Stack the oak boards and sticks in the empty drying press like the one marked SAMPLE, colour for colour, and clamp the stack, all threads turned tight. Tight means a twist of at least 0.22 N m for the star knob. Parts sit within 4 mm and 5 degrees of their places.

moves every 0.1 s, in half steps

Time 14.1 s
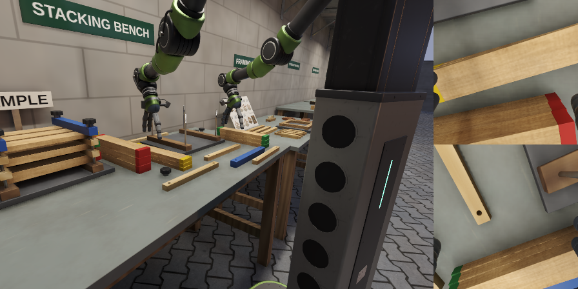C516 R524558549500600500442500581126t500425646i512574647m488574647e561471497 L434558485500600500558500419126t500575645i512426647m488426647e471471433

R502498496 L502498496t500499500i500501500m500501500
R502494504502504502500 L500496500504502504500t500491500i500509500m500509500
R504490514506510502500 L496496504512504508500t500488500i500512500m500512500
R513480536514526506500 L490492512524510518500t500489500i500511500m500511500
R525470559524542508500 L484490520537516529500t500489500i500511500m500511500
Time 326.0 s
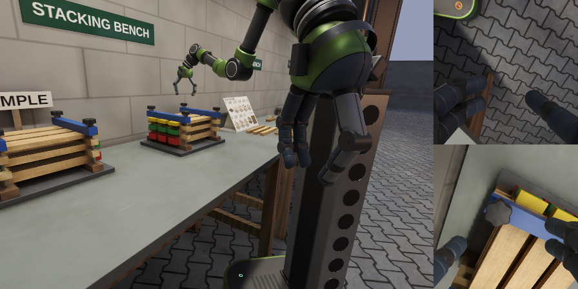C516 R455520590499600500600501492078t500452645i512547647m488547646e526489526 L530524313500600500526500404037t500528645i512474646m488473647e577498392

R594418408500492500500
R610436394500492498500
R616446384498492498500
R612454388498492498500
R602460398498492498500
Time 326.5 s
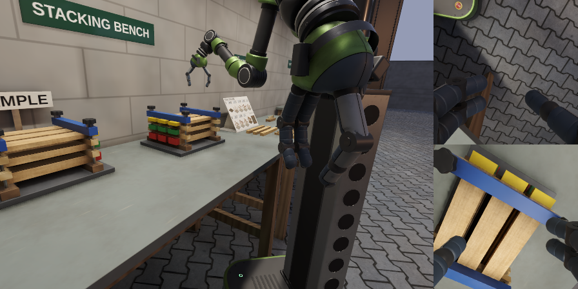C516 R477507568499600501600501498079t500451645i512547647m488548646e539496511 L530524313500600500526500404037t500528645i512474646m488473647e577498392

R584468420
R561478441498496500500
R539486465
R520494482
hold
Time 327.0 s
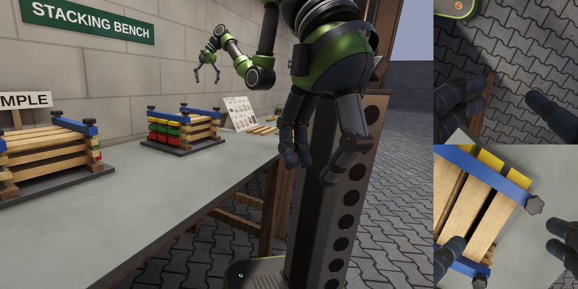C516 R487503558499600500600501500079t500451645i512547647m488548646e546498502 L530524313500600500526500404037t500528645i512474646m488473647e577498392

hold
hold
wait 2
R502500500
R504502500
hold
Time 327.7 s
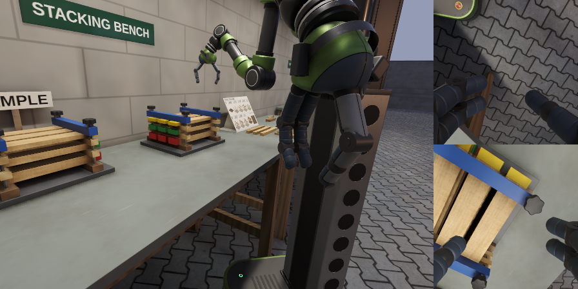C516 R487504558500600500600500500079t500451645i512547647m488548646e546498502 L530524313500600500526500404037t500528645i512474646m488473647e577498392

hold
hold
hold
hold
hold
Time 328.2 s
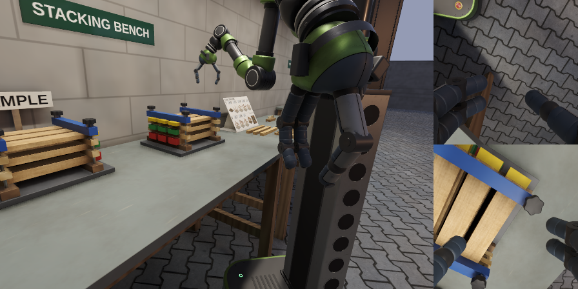C516 R488504558500600500600500500079t500451645i512547647m488548646e547498502 L530524313500600500526500404037t500528645i512474646m488473647e577498392

hold
hold
hold
hold
hold
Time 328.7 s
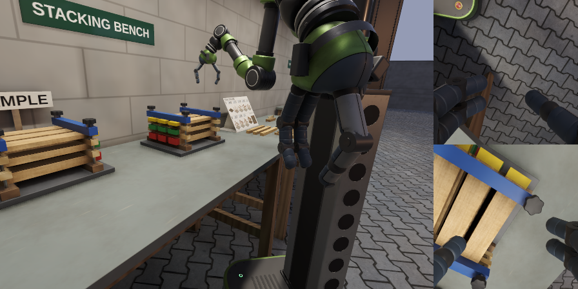C516 R488504558500600500600500500079t500451645i512547647m488548646e547498502 L530524313500600500526500404037t500528645i512474646m488473647e577498392

done
